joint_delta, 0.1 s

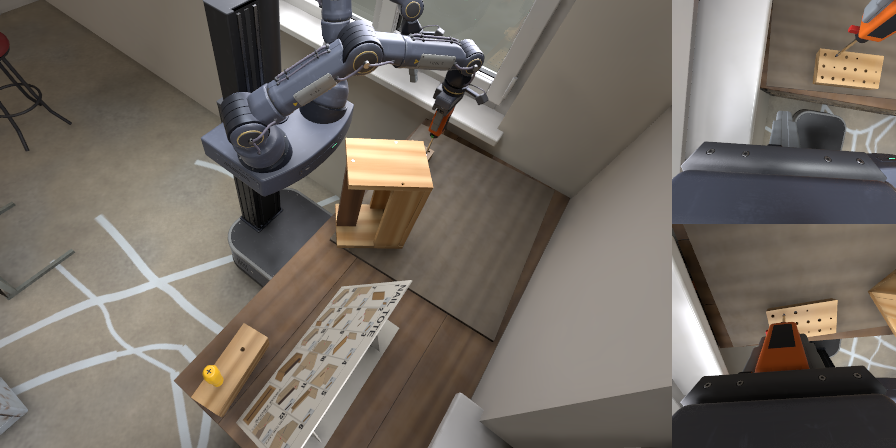R joints -56 72 -7 44 -5 80 54, 425 264 202, 0 0 -100, 0 -100 0, 42. L joints 33 -20 -9 135 -8 36 -36, 255 384 213, 34 2 -94, 8 -100 1, 0. Torso joints 590. Base. Camera 647 -676 970, -26 47 -84, 79 61 9

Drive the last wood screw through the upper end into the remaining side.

R501501501497502507499490 L500499500500500500500500 B500500500
